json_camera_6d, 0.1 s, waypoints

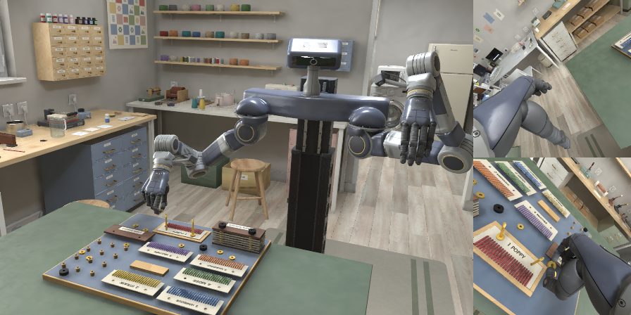R -255 184 1360, -3 96 29, -20 28 -94, 5, tips 19 33 106, 18 61 108, 6 45 63, -10 42 56, -22 42 51. L 423 -11 1017, -3 96 29, 36 -26 90, 96, tips 15 12 123, 21 -106 124, 4 -106 125, -13 -107 122, -28 -104 102. Base. Camera 1482, 3 -96 -29
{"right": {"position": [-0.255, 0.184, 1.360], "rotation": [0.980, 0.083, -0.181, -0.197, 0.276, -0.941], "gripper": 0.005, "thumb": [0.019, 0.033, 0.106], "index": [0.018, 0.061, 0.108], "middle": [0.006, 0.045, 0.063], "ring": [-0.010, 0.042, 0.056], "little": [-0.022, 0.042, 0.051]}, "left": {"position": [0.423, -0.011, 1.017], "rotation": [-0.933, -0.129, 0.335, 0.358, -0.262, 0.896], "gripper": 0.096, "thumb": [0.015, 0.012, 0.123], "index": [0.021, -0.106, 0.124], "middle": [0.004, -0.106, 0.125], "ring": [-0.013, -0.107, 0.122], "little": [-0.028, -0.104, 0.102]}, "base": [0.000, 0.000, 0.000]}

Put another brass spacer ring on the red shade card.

{"right": {"position": [-0.242, 0.175, 1.350], "rotation": [0.954, 0.111, -0.278, -0.298, 0.266, -0.917], "gripper": 0.000, "thumb": [0.019, 0.043, 0.101], "index": [0.020, 0.051, 0.102], "middle": [0.007, 0.045, 0.063], "ring": [-0.010, 0.042, 0.057], "little": [-0.022, 0.042, 0.051]}, "left": {"position": [0.423, -0.011, 1.017], "rotation": [-0.933, -0.130, 0.335, 0.358, -0.261, 0.896], "gripper": 0.096, "thumb": [0.015, 0.012, 0.123], "index": [0.021, -0.106, 0.124], "middle": [0.004, -0.106, 0.125], "ring": [-0.013, -0.107, 0.122], "little": [-0.028, -0.104, 0.102]}, "base": [0.001, 0.001, 0.000]}
